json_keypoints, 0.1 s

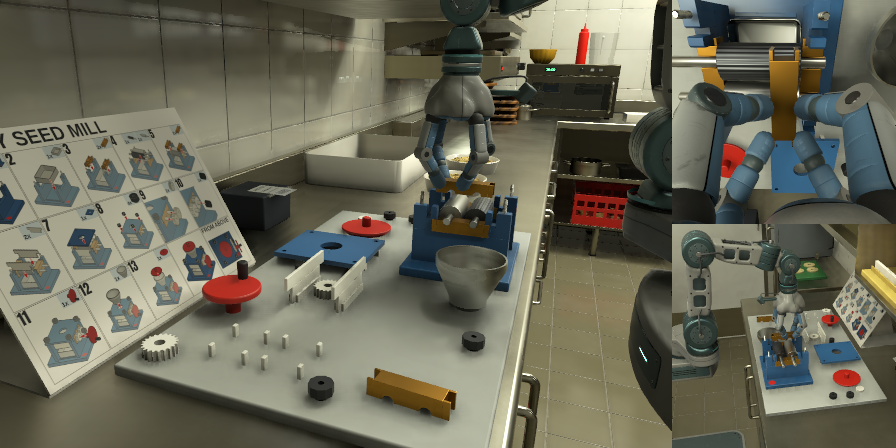R 439 -131 1017, 0 -1 -100, 71 70 0, 30, tips 0 -25 157, 25 0 157, 0 25 157, -25 0 156. Base. Camera 308 717 1199, 35 -89 -30, -93 -37 1
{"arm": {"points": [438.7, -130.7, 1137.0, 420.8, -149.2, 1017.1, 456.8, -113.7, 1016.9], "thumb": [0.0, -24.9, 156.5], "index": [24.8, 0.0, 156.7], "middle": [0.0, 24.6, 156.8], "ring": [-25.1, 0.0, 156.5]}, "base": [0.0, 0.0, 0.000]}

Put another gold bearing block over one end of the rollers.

{"arm": {"points": [438.2, -107.0, 1129.2, 424.8, -119.6, 1009.3, 450.4, -94.7, 1009.1], "thumb": [0.0, -11.3, 150.6], "index": [4.1, 0.0, 146.8], "middle": [0.0, 3.8, 146.8], "ring": [-4.4, 0.0, 146.6]}, "base": [0.2, 0.0, 0.000]}
